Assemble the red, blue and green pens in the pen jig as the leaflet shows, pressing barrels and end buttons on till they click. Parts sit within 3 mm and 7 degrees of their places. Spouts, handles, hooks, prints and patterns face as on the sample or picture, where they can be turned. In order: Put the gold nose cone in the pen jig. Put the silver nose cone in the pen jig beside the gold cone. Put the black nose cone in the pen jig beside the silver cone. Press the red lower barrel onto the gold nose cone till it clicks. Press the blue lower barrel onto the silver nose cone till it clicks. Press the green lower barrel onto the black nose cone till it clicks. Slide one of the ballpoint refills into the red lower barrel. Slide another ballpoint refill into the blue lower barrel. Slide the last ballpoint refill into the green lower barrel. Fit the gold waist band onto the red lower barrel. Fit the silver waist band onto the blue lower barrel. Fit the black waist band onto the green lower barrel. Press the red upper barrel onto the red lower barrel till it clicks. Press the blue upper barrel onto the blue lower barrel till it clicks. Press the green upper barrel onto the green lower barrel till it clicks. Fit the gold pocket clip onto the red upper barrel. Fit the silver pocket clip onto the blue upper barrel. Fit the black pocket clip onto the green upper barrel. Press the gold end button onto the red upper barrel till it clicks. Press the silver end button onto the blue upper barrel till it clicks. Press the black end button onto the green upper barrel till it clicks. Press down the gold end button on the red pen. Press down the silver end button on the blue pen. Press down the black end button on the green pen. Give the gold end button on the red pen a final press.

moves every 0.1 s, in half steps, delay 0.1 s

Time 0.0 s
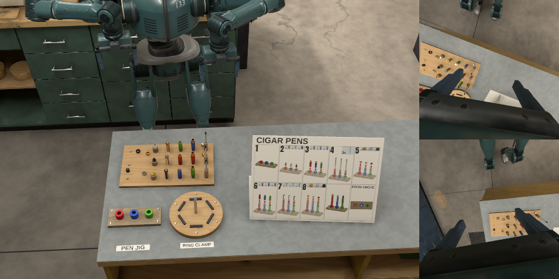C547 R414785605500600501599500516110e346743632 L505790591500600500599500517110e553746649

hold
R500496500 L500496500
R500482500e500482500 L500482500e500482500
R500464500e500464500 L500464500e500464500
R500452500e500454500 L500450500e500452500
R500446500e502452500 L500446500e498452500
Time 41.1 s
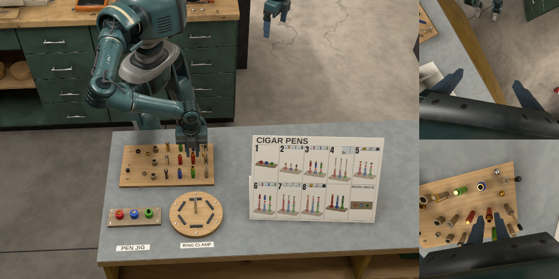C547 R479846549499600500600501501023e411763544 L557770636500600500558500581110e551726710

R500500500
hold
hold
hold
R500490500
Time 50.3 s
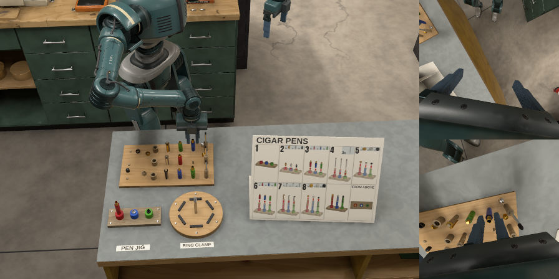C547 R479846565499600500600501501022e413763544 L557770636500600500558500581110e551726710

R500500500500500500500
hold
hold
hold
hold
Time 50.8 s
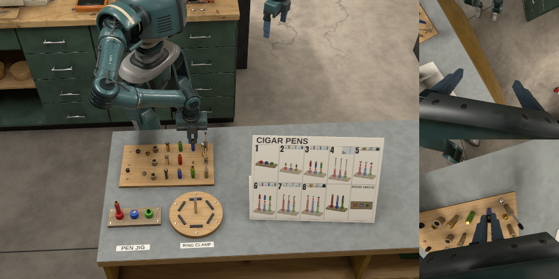C547 R479846565499600500600501501009e413764544 L557770636500600500558500581110e551726710

hold
R500492500
R500480498
R495460493
R488444484
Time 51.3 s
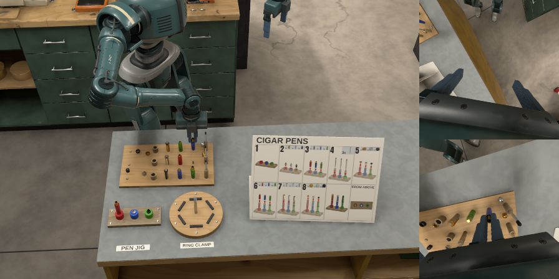C547 R478843565499600500600501501009e413763544 L557770636500600500558500581110e551726710

R476438462
R461442441
R448458422
R443474414500498500500
R440486407
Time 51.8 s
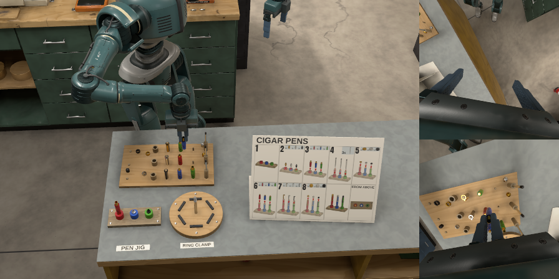C547 R469830551500600500600500501009e399759545 L557770636500600500558500581110e551726710

R440492407
R438494407
R438496407
R438494407
R440494407
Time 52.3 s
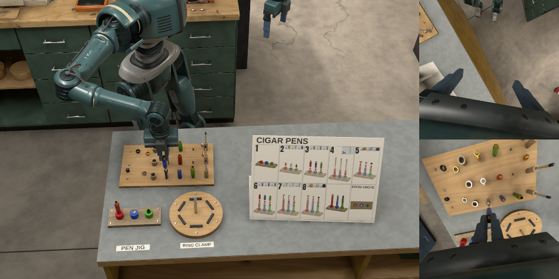C547 R453828527500600501600500502009e385759550 L557770636500600500558500581110e551726710

R440494407498498502500
R438496407
R440498409e502494498
R442504411e511492496 Le500496500
R450514421500498500500
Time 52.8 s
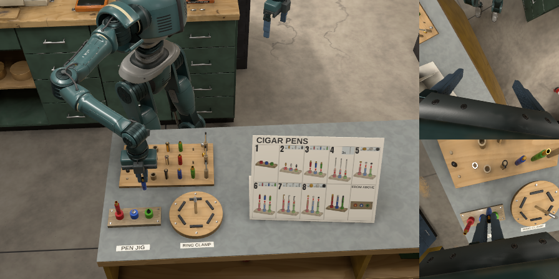C547 R437827503499600500600501503009e382759551 L557770636500600500558500581110e551726710

R460522435
R474524459
R485522479
R495516491
R498510498
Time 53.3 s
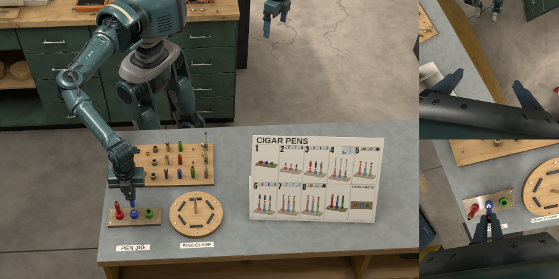C547 R429832491500600501600500504009e386760549 L557770636500600500558500581110e551726710

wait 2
R500500500
hold
R500502500
R500512500
R500520500
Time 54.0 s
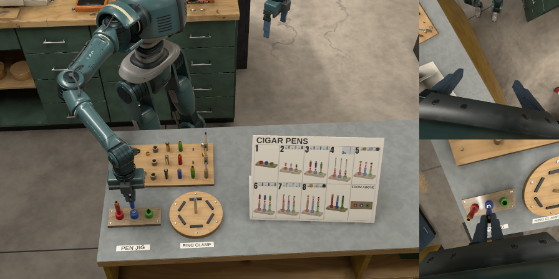C547 R429833491500600501600500504009e387760549 L557770636500600500558500581110e551726710

R500522500
R500516500
R502510500
R500508502
R500510502
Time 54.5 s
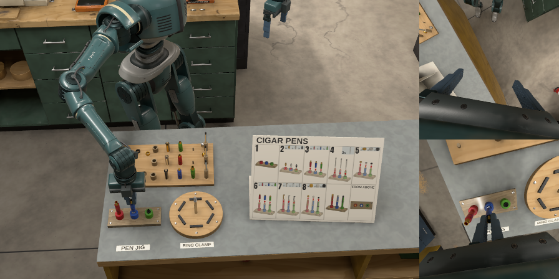C547 R429837491500600501600500504009e388761549 L557770636500600500558500581110e551726710

R500514500
R500520500500500500500
R498528500
R498532500
R498532500
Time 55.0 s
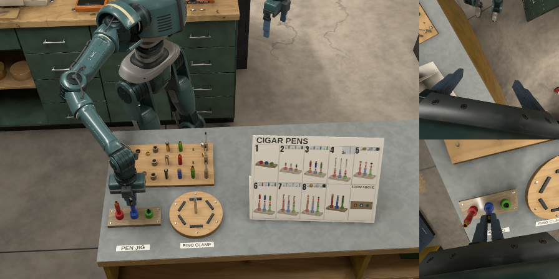C547 R429839491500600500600500503009e388761548 L557770636500600500558500581110e551726710

hold
hold
hold
R500514500
R500502500
R500500500
